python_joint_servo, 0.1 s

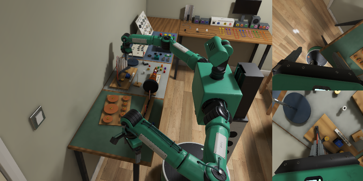R joints 99 53 -108 42 -78 86 121, 683 -658 139, 0 0 -100, -73 69 0, 3. L joints 120 74 -101 106 103 -105 66, 499 455 285, 0 0 -100, 55 -84 0, 110. Torso joints 573. Base. Camera 424 1045 1116, 8 -78 -62, -99 -10 1
right.servo_j([1.728, 0.931, -1.889, 0.734, -1.361, 1.509, 2.112])
right.gripper.move(0.003)
left.servo_j([2.099, 1.294, -1.768, 1.842, 1.795, -1.830, 1.145])
left.gripper.move(0.110)
torso.move(0.573)
base.move(0.000, 0.000, 0.000)

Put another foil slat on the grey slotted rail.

right.servo_j([1.724, 0.936, -1.888, 0.738, -1.362, 1.504, 2.110])
right.gripper.move(0.000)
